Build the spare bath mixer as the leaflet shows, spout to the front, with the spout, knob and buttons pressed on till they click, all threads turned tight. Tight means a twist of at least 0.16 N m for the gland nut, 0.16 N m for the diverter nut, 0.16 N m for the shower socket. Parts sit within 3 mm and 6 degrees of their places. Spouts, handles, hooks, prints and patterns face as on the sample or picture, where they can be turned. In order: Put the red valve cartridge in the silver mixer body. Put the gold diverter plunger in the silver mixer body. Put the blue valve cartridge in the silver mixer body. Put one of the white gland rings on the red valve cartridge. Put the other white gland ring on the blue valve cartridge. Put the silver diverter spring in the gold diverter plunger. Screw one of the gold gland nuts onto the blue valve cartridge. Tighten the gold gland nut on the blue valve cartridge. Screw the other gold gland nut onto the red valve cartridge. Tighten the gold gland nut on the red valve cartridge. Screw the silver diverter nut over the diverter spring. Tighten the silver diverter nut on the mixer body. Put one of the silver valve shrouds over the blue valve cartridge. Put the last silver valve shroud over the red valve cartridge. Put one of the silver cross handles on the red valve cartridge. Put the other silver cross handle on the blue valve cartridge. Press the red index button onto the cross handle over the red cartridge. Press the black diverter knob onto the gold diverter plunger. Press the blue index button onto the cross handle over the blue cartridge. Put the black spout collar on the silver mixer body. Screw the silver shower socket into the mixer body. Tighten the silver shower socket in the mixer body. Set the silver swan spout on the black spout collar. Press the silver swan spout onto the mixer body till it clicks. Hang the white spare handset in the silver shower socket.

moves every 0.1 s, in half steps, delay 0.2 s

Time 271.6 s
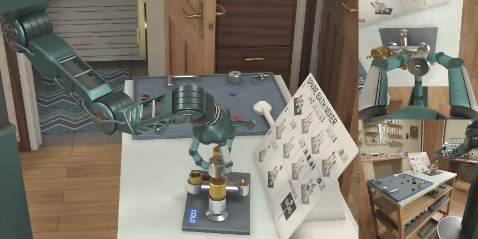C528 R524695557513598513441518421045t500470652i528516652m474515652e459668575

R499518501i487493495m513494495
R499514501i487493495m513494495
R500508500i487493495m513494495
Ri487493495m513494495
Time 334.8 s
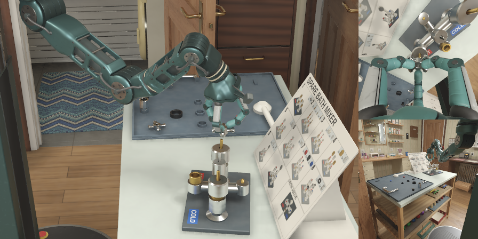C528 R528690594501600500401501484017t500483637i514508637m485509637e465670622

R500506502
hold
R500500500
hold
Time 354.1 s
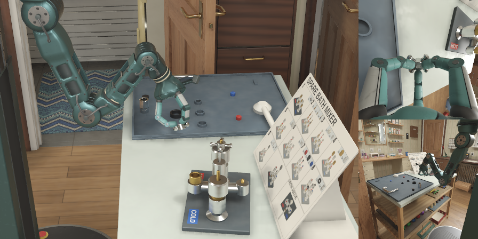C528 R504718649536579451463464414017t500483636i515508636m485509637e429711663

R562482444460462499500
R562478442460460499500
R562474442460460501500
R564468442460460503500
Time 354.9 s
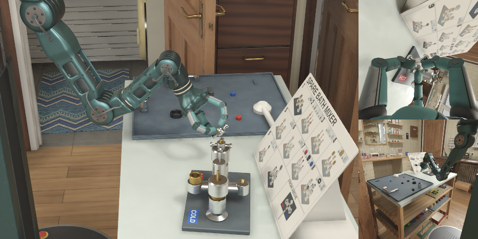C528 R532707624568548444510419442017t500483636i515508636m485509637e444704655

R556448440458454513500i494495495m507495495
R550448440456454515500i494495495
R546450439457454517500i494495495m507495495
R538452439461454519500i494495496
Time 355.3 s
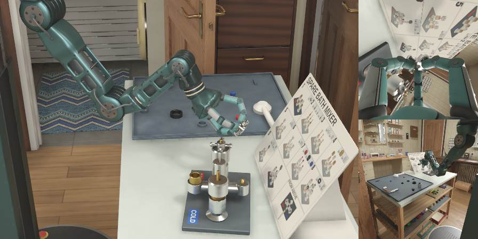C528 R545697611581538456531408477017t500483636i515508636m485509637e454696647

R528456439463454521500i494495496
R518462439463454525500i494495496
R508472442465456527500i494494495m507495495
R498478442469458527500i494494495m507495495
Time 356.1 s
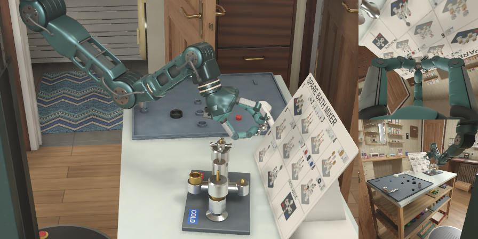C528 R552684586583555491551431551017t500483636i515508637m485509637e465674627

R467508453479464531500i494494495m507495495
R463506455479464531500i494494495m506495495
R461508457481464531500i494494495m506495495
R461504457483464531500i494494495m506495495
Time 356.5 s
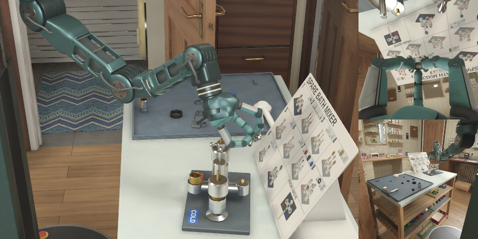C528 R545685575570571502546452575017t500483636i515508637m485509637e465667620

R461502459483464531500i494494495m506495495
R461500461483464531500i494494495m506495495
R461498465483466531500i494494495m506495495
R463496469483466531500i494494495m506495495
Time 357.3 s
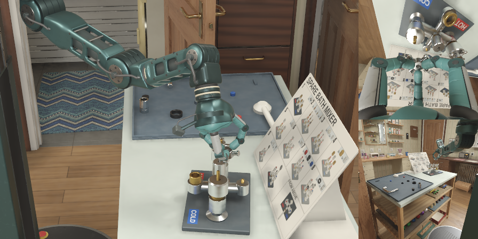C528 R528687560526596507512489599017t500483636i515508637m485509637e466650612

R490496492489470526500i494494495m506495495
R496500496491478520500i494494495m506495495
R498508500492486514500i494494495m506495495
R500512500496492506500i494494495m506495495
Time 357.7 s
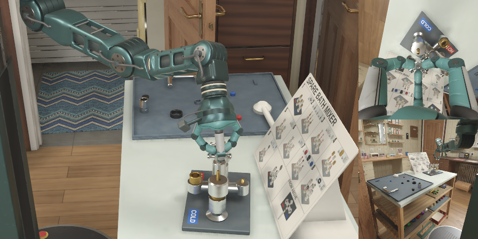C528 R524686557505600502489498599017t500483636i515508637m485509637e469643612

R502508500i494494495m506495495
R500504500500500500500i494494495m506495495
Ri494494495m506495495
Ri494494495m506495495
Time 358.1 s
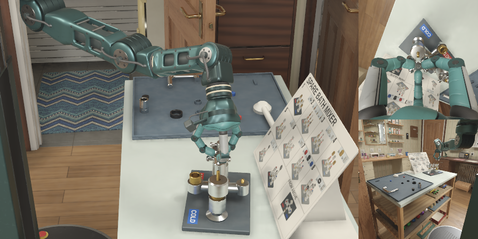C528 R524688557500600500484500599017t500483636i515508637m485509637e469643613

Ri494494495m506495495
R500500500i494494495m506495495
Ri494494495m506495495
Ri495494495m506495495
R500506500500502500500i495494495m506495495
R500516500500508500500i495493495m506495495
R500524500500510500500i495493495m506495495
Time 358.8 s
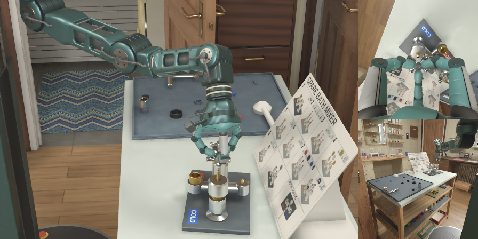C528 R524688557500600500485500599017t500483636i515508636m485509637e469643613

R500524500i495493495m506495495
R500522500i495493495m506495495
R500518500i495493495m506495495
R500512500i495493495m506495495
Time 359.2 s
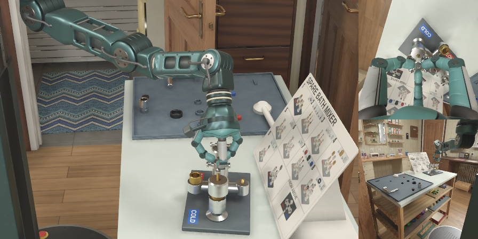C528 R524693556500600500489500599017t500483636i515508636m485509637e469643613

Ri495493496m506495496
Ri495493496m506495496
Ri495493496m506495496
Ri495493495m506495495
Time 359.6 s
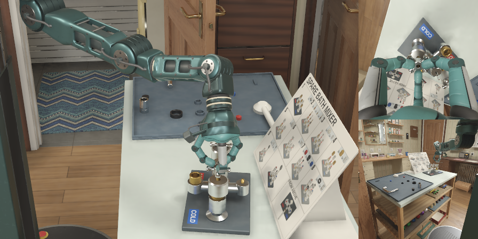C528 R524695556500600500489500599017t500483636i515508636m485509637e469644613

R500508500i495493495m505495495
R500524500i495493495m505495495
R500534502i495493496m505495496
R500540502i495493496m505495497
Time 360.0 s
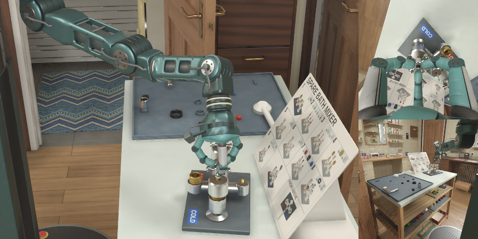C528 R524696556500600499489501599018t500483636i515508636m484509636e469644613

R502540502i495493496m505495497
R502536502i495493496m505495497
R500530502i495493496m505495497
R500526502i495493497m505495498
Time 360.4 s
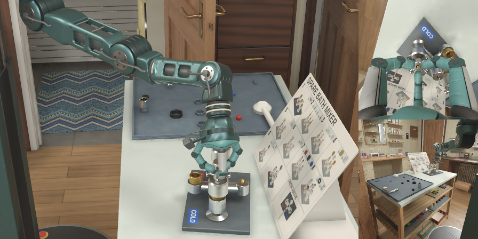C528 R524701556500600499489501599018t500483636i515509635m484509635e469645613

Ri495493497m505495498
Ri495493497m505495498
Ri495493497m505495498
Ri495493497m505495498
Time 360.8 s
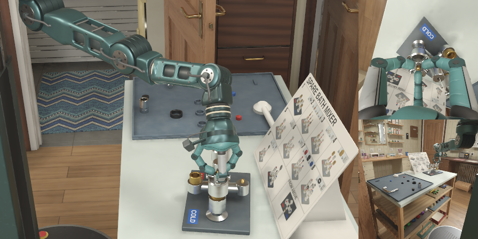C528 R524701556501600499489501599018t500483635i515509635m484509635e469645614

Ri495493497m505495498
R500516502t500502499i497496498m503497499
R500506500502502502500t500500499i499500500m501500500
R500500500t500499500i501500500m499500500
R500498500t500498500i502501500m498501500
R500490500t500497500i502501500m497502500
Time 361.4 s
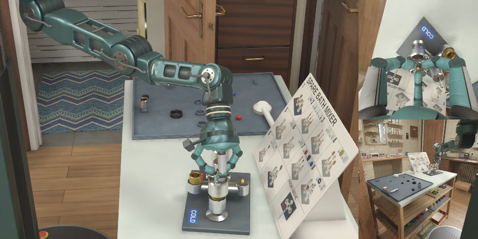C528 R524701556500600500490500600018t500483635i515509636m484509636e469645613

R500474500502502498500t500497500i503502500m497502500
R502464502506510492500t500497500
R504468504512522486500t500497501i502501501m499501501
R514476512517532479500i502501501
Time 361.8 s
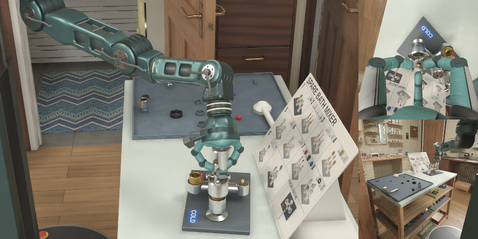C528 R524697557502600502493498600025t500479635i518510636m481511636e469643613

R527480523519538475500
R537482533519540475500
R547488543519540475500
R556490548519540475500
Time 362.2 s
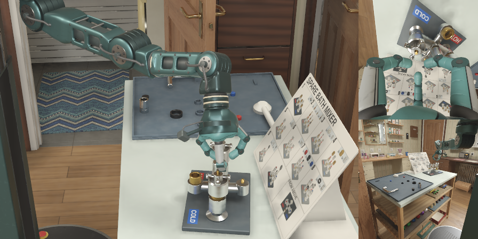C528 R529692560519598511515486598028t500477636i519511636m481511636e469640612

R560494552521540475500
R564494556521540475500
R566496560521542475500
R568496564523542475500
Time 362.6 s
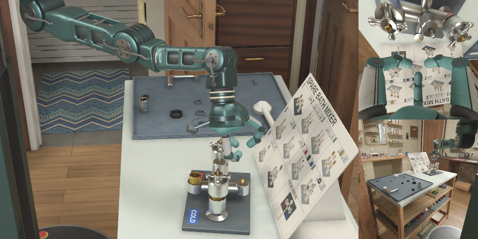C528 R543690572543589516541465584028t500477636i520511636m481511637e472637615

R570494570525544477500
R568490574525546479500
R566486578527548481500
R565486582529550481500
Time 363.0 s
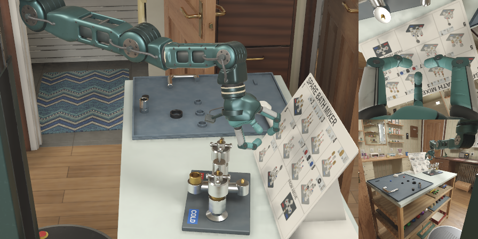C528 R559688587562577514557444559028t500477636i520511636m481511637e476639622

R563480586531554483500
R555480590534556489500
R545478595536556493500
R533478597534558497500
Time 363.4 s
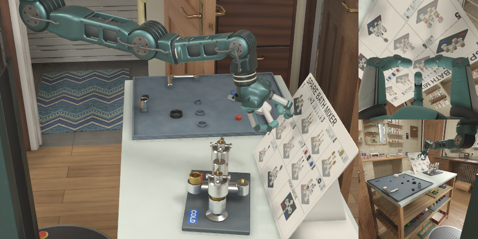C528 R572684605574568503566427519028t500477636i520511636m481511637e480639632

R521482595534558503500
R509488596534556507500
R497498594532554511500
R489514592530552515500
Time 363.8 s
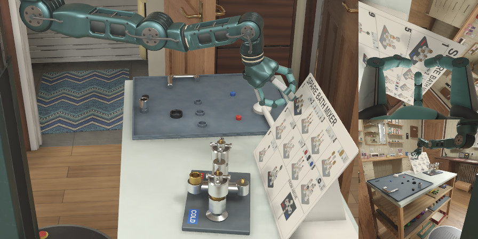C528 R577680626571569489565429472028t500477636i520511636m481511637e484638643

R483526591529550517500
R477540589527546517500
R473552587525544517500
R471558583521542519500
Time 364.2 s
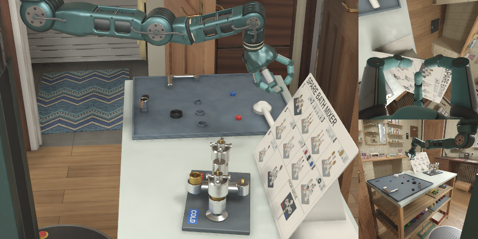C528 R573686646556580481555446436028t500477636i520511636m481511637e486641654

R469560581521540519500
R464562579521540519500
R458562577521540519500
R456558573521540521500
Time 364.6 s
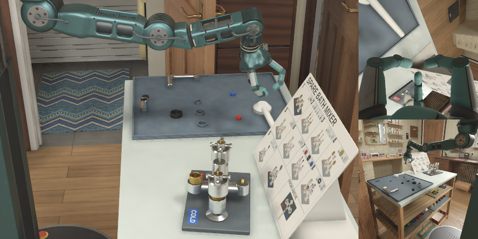C528 R567697661540589479541462417028t500477636i520511636m481511637e486646660

R452554570523540523500
R452552564523540521500
R454552555523542521500
R459546543523542519500
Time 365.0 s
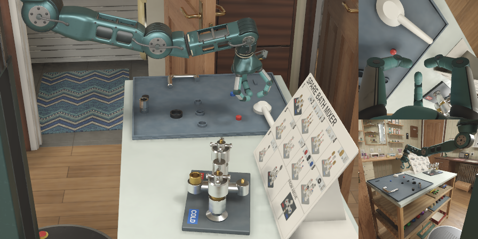C528 R555711679517598486515483402028t500477636i520511636m481511637e483658667

R469540529521540517500
R480538515516530513500
R490534506510518508500
R496526500504510504500
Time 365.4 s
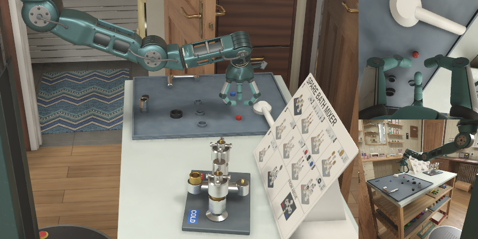C528 R549720686503600497490497401028t500477636i520511636m481511637e480666668

R500514500
R502504500
hold
hold
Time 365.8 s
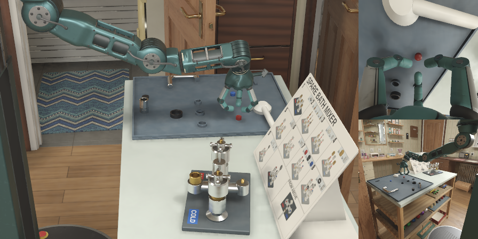C528 R548724687500600500483500401028t500477636i520511636m481511637e479667667

R504520502500504500500
R508536504500506500500
R506536502500504500500
R504524500
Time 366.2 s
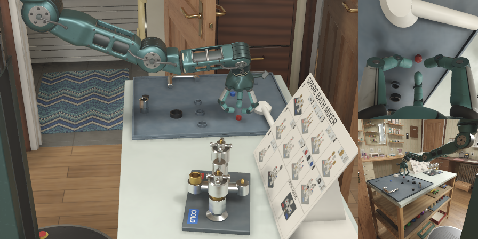C528 R548727687499600500482500402028t500477636i520511636m481511637e479667667

R502514500
R500508500
hold
hold
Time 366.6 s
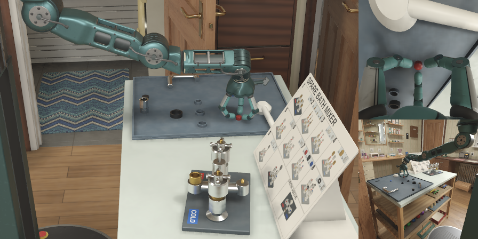C528 R549732687500600500481500402028t500477636i520511636m481511637e481663667

hold
Rt500503500i498499500m502499500
Rt500505500i496498500m504497500
Rt500505500i496498500
Rt500504500i496497500m504497500
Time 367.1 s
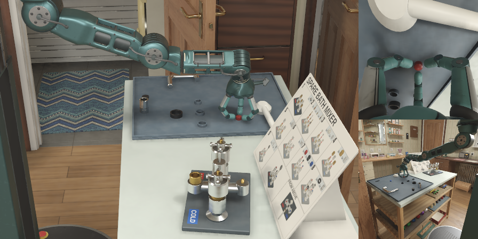C528 R549732687500600500481500402026t500479636i519511636m482511637e481664667

Rt500503500i496497500m504497500
Rt500503500i496497500m504497500
Rt500504500i496497500m505497500
Rt500500499i499499499m502499499
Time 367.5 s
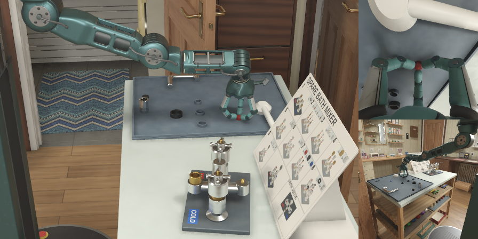C528 R549732687500600500481500402015t500484636i514508637m487508637e480664667

Rt500501498i496498496m504498496
Rt500502497i495497495m505497495
R500500500i496498497m504498497
R500490500i496497497
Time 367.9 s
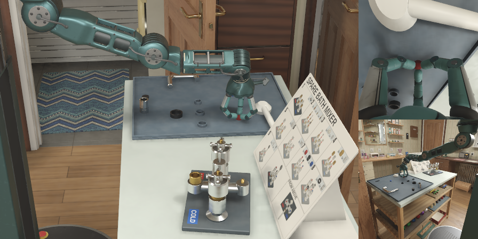C528 R549732687500600500481500402013t500484636i513507636m488507636e481664667

R500476498t500504498i495497497m505497497
R498466490500504500500i494496496m506497496
R495460476500508500500
R488458446500510500500
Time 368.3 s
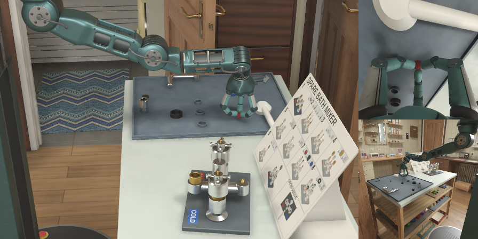C528 R549728686500600500480500402013t500484636i513507636m488507636e479666667

R483458420500510500500
R479460405502510500500
R477462399500510502500
R477462397500510502500
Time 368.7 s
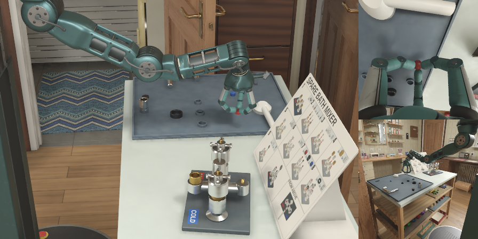C528 R546719671500600500472501404013t500484636i513507636m488507636e476673659

R477464397500510500500
R477464397500510500500
R477464399500510502500
R477462397498510502500
